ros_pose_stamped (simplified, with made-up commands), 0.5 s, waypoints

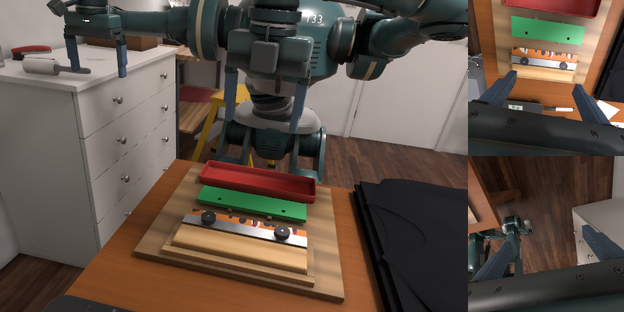R 271 -416 218, 0 0 -100, 0 -100 0, 110. L 487 -3 236, 0 0 -100, 10 99 0, 89. Base. Camera 936 33 400, -88 -14 -46, -20 98 8
right_pose: {position: {x: 0.2711, y: -0.4159, z: 0.2176}, orientation: {x: -1.000, y: 0.000, z: 0.000, w: 0.000}}
right_gripper: {position: 0.1100}
left_pose: {position: {x: 0.4872, y: -0.0027, z: 0.2363}, orientation: {x: 0.052, y: 0.999, z: 0.000, w: 0.001}}
left_gripper: {position: 0.0895}
base: {forward: 0.0000, left: 0.0000, turn_left: 0.000}

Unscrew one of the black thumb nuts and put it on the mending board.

left_pose: {position: {x: 0.5157, y: 0.0587, z: 0.0877}, orientation: {x: 0.257, y: 0.966, z: -0.001, w: -0.001}}
left_gripper: {position: 0.0345}
base: {forward: -0.0002, left: 0.0001, turn_left: 0.000}
